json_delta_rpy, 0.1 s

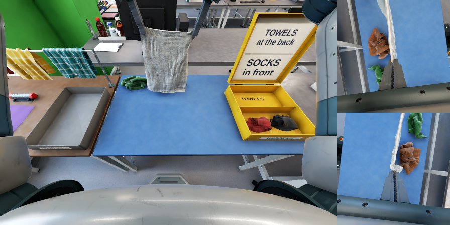R 741 -125 442, 0 25 -97, 100 0 0, 4. L 742 120 446, 0 -25 -97, -100 0 0, 3. Base. Head 0 54. Camera 131 0 654, 58 0 -82, 0 -100 0

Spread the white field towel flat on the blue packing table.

{"right": {"grip": 0.00}, "left": {"grip": 0.01}}
